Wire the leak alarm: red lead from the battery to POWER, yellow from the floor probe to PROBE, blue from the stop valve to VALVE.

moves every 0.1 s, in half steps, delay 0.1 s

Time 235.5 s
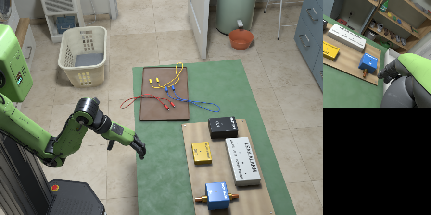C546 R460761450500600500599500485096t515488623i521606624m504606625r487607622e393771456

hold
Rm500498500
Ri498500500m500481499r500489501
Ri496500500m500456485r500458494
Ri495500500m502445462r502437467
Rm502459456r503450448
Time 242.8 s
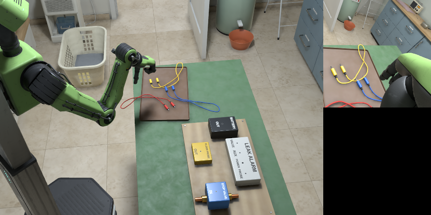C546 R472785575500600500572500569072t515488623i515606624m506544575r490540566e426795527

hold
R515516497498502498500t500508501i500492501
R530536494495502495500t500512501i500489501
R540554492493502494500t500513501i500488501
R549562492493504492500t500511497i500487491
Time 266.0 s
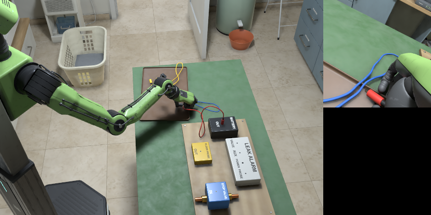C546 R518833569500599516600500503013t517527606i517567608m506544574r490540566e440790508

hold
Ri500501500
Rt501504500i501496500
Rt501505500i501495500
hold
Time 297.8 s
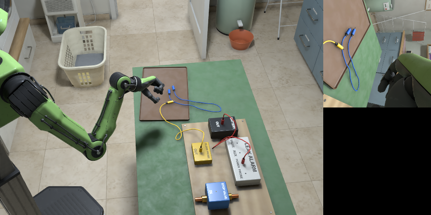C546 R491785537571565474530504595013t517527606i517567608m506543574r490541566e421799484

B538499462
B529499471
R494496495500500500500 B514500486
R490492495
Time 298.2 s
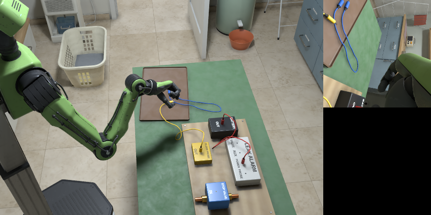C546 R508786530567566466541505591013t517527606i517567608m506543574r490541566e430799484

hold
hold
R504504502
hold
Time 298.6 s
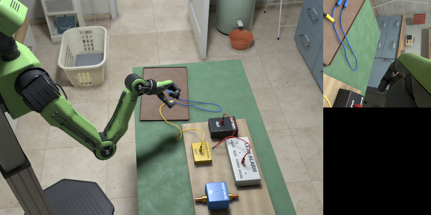C546 R507785530568565466541505591013t517527606i517567608m506543574r490541566e431799484

hold
hold
hold
hold
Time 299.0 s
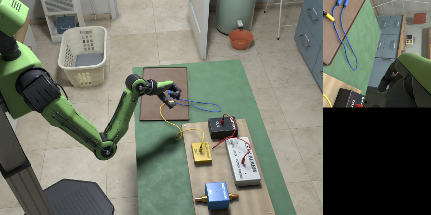C546 R507785529567566466541505591013t517527606i517567608m506543574r490541566e431799484

R497510518502496502500
R489518537504492504500
R486524553505490506500
R485530561505488508500
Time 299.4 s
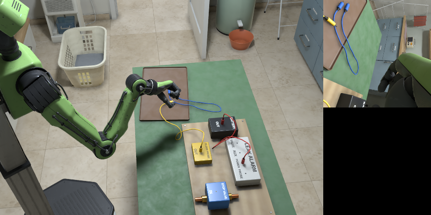C546 R506788533567567469538504592013t517527606i517567608m506543574r490541566e429800487

R482540571505486510500
R482546577507486511500
R481550581507486511500
R481552581505486508500
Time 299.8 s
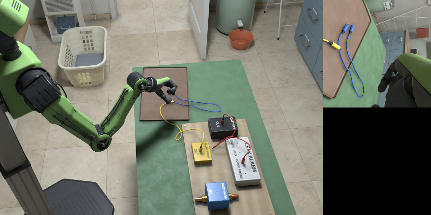C546 R503796548565573478529503596013t517527606i517567608m506543574r490541566e423801499

R482556577505486506500
R484558573503488506500
R487560565503490506500
R491558555504492504500
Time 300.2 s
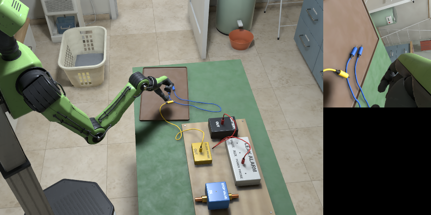C546 R499809565562578487519501598013t517527606i517567608m506543574r490541566e416802508

R497554542502494502500
R500550530
R501544518
R501536510
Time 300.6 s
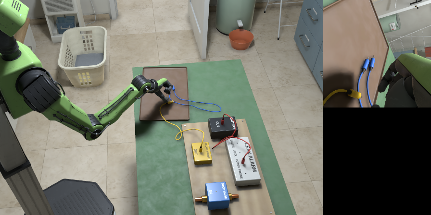C546 R499821574560579491515500599013t517527606i517567608m506543574r490541566e414801512

R502520504
R500506502
hold
hold
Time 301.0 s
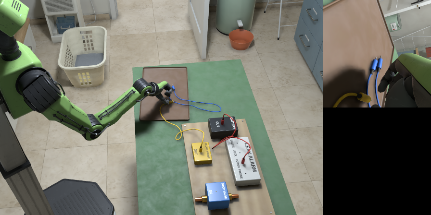C546 R499826576560579491515500599013t517527606i517567608m506543574r490541566e413801512

R504510500
R506522498500502500500
R506524497
R502524498
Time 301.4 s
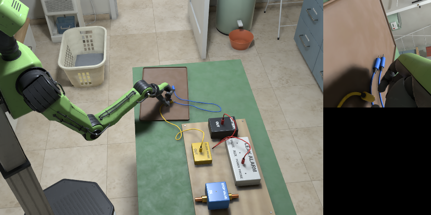C546 R500829575560579490516500599013t517527606i517567608m506543574r490541566e414801512

R502518498500502500500
R500512498
R500508498
R500508496
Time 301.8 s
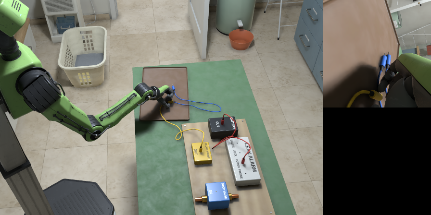C546 R500832575560579490517500599013t517527606i517567608m506543574r490541566e414802511

R500508498
R500508498
R500504500
hold
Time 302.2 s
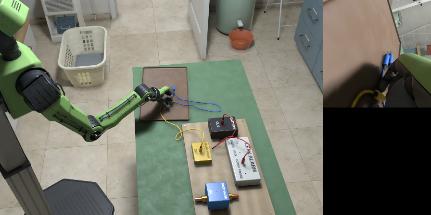C546 R500834575560579490517500599013t517527606i517567608m506543574r490541566e413802511

hold
Rt500505500i500495500
hold
hold
Ri500495500
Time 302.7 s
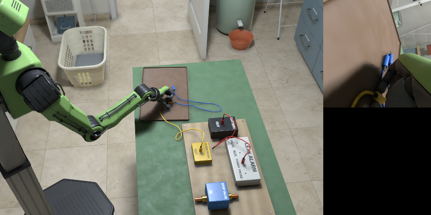C546 R500834575560579490517500599007t517531606i518564608m506543574r490541566e413802511

Rt500501500
Rt500501500i500495500
Rt500503500i501495500
Ri501495500
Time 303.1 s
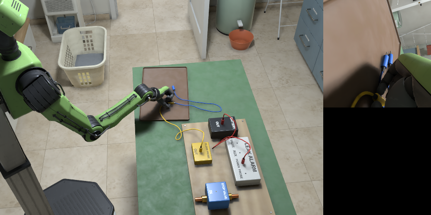C546 R500833575560579490517500599004t517533606i518560608m506543574r490541566e413802511

Rt500499500i500499500
Rt501508496i501491495m500500499r500500499
Rt502516491i503484490m500500497r500500497
Rt503521487i505480486m500500497
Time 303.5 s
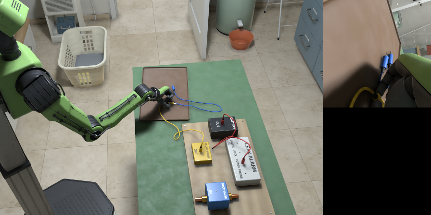C546 R500833575560579490517500599001t517535606i518558608m506543573r490541565e413802511

Rt503521487m500500497r500500497
Rm500500497r500500497
Ri505479486m500500497
Rm500500497r500500497
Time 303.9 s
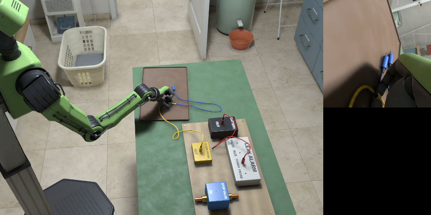C546 R500833575560579490517500599000t518535606i518558608m506543569r490541561e413802511

hold
Rt503521486i505479485m500500497r500501497
hold
hold
R502492496m500501498r500501498
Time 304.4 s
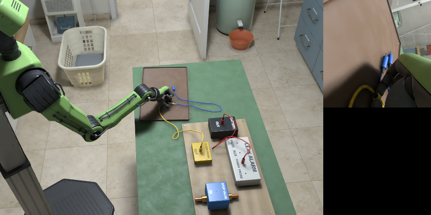C546 R500833575560579490517500599000t518535606i518558608m506543565r490542557e413802511

R505476492
R513458483498504500500t502520487i505480486r500501499
R520450472500506500500t501516490i504484490m500501498r500501499
R528448458504516504500t500512493i503488493
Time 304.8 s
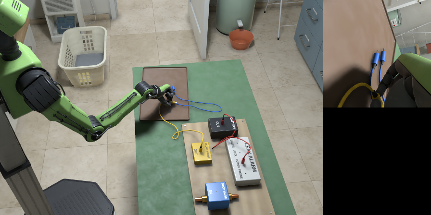C546 R502827572560579488519501598001t519535607i518558608m506544563r490543556e415802510

R534448449509526509500t500511494i502489494
R537454445511532511500t500510494
R535462445513532511500m500500501
R534466449513534511500
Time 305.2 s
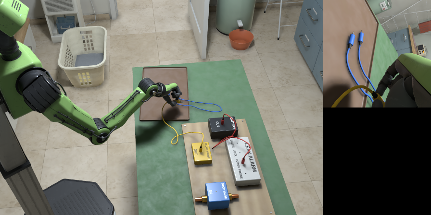C546 R509817561552584483538496593001t517535606i518557609m506545562r490543555e422800505

R534470451515534509500
R532476450515534509500
R530478452515532509500
R530478454515532507500
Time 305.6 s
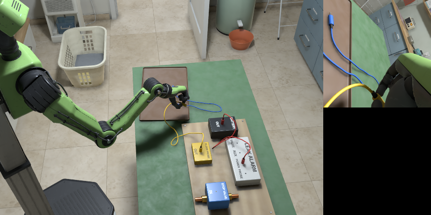C546 R516811549539590481563489577001t518535606i518557609m506545563r490543555e431797498

R530480454516532505500
R528482456518532505500
R526484456518532505500
R528484456518532503500
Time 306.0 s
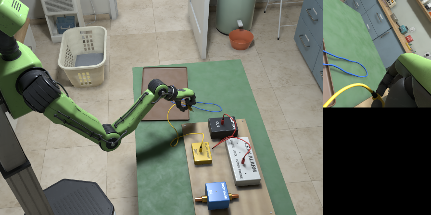C546 R521807541532594484578484560001t518535606i518557609m506545563r490543555e435796493

R528484458520532504500
R525486460520532502500
R525488460520532502500
R526488458520532502500
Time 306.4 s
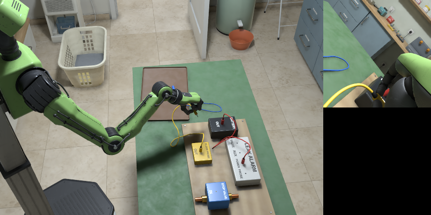C546 R527804532526596492590478537001t518535606i518557609m506545563r490543555e439793486

R525488460520530500500
R523490460520530500500t502511495r500500501
R523490460520530500500
R523490460522530500500
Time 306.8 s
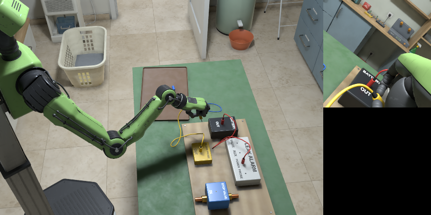C546 R532802524525597501596475511001t518535607i518557609m506545563r490543555e442791480

R523490460522530498500
R523490460522530498500
R523492460522530498500
R525492460522530496500
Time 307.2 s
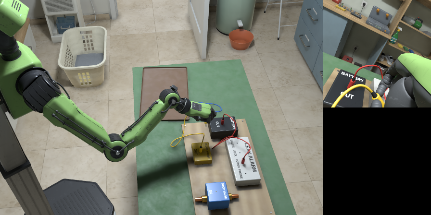C546 R538800516527595512595475484001t518535607i518557609m506545563r490543556e444788474

R525492460522528496500
R523494460522528496500
R523494460525528494500
R523494460525528494500
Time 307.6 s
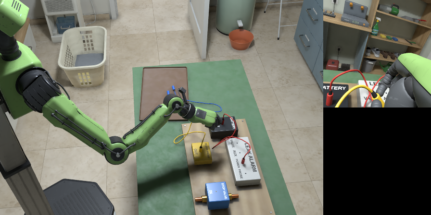C546 R543798508534591522589477460001t518535607i518557609m506545563r490543556e446786469

R526494458525528494500
R526494458525528494500
R526496456525528494500
R528496454525528492500
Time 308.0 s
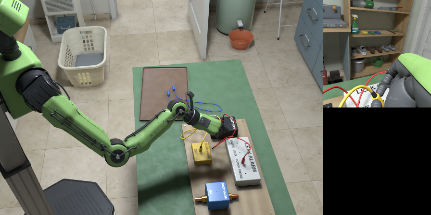C546 R549797499544584531577483438001t518535607i518557609m506545563r490543556e447783464

R528496454525526492500
R528498454525526492500
R530498452525526492500
R530500448525526492500
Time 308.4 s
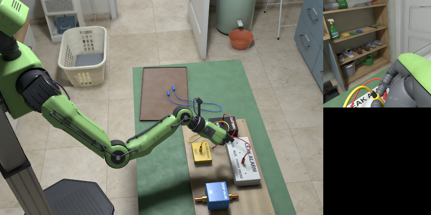C546 R556797490555575537562493422001t518535607i518557609m506545563r490543556e448781460

R532502446525526492500
R535506443525526490500
R537510439525524490500
R539520435517518493500t502511495i502489493
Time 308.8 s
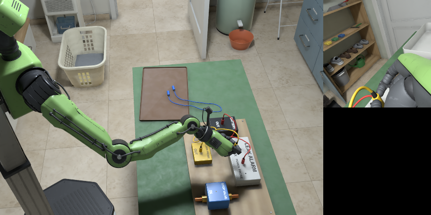C546 R566798476568562538544507410001t518535607i518557609m506545563r490543556e451776459

R539528435508512497500t503512494i503488492
R535536445504506498500t503514492i503486491
R523542460t502516491i503485490
R512540477500498500500t502519489i504484489
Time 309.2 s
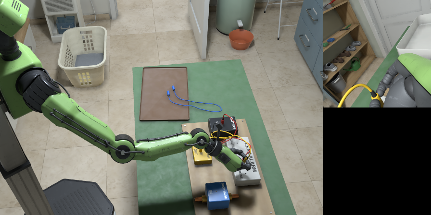C546 R573804465571559538539511409001t520535607i519557608m506545563r490543556e455773461

R505532488t501521487i504482487
R500518494t501520487
Rt500515491i503486491m500500499r500500499
R498500500t499511494i502490494
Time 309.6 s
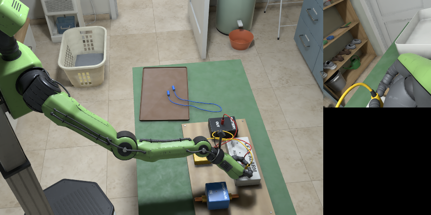C546 R574810463571559539540511409001t521535607i518557608m506545563r490543556e456772463

hold
hold
R500498500500500500500m500500501
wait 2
R500500502
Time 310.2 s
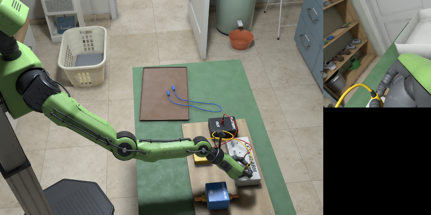C546 R574810463571559539540511409001t520535607i518557608m506545563r490543555e456772463

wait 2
R502508498497492494500
R506518497495484488500
R506520497495486488500
R502514500497490492500t499512493i502489494r500500501
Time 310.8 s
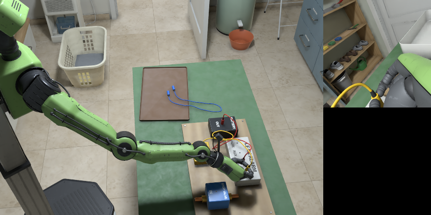C546 R575813463571556542547506412001t520535607i518557608m506545563r490543555e456772463

Ri502490494
Rt500511493
R500498500
hold
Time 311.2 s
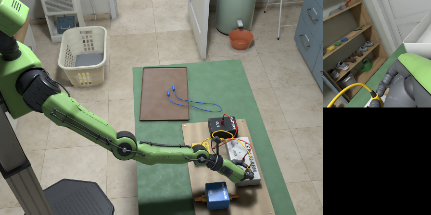C546 R575814463571555544550504414001t520535607i518557608m506545563r490543556e456772463

hold
R502500500
hold
R502502502
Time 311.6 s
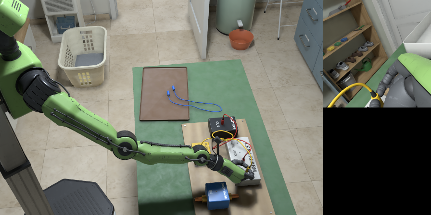C546 R575814463571555544550504414001t520535607i518557608m506545563r490543556e457772464

R500504500
R500504500
R500506500
R500506502
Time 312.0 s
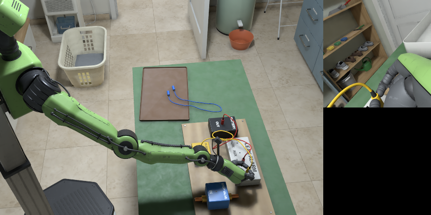C546 R575815463571555544550504414001t520535607i518557608m506545563r490543556e457771465

R498506502500500500500
R496506502498500502500
R494506502496500506500
R494506502496502506500t499513492i502488493
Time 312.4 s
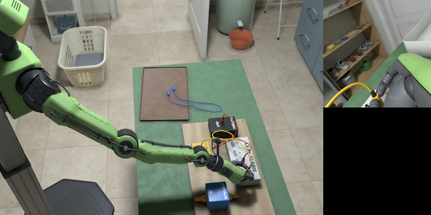C546 R575816463570556544550504414001t521535607i518557608m506545563r490543556e457771465

R494506503498502506500t499516491i503486492
R494506502t499518489i501484490
Rt500520487i499484488
Rt503522485i503481485
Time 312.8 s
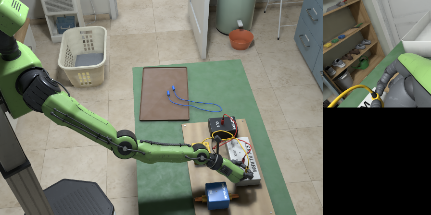C546 R574816463569559542550504413001t518535607i519557609m506545563r490543556e457772465

Ri504480485
hold
R498506502
hold
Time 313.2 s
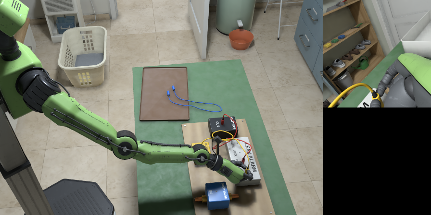C546 R574816463569559542550504413001t519535607i519557609m506545563r490543556e456772464

R496508504
R496510506500498502500
R496516506
R496522504500498502500
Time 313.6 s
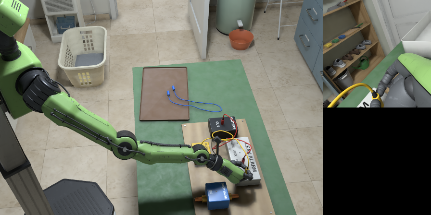C546 R574816463569559543550504414001t519535607i519557609m506545563r490543556e456772464

R498524504500498502500
R498530504
R498528504
R498526504500500504500
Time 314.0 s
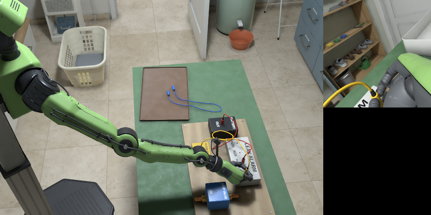C546 R574818463569558543551504414001t522535606i519557608m506545563r490543556e458771466

hold
hold
R498512502t499512494i502489494
R498504502500502504500t500499500i500499500
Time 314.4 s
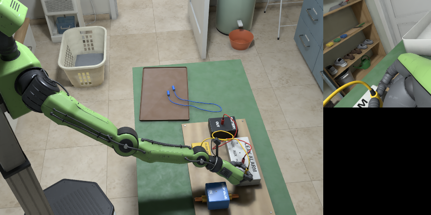C546 R574818463568559543551503414001t522535606i519557608m506545563r490543556e458771467

R498502502t500498500i499501500
Rt500497500i499503500
R500502502t500496501i499504500
Rt500496502
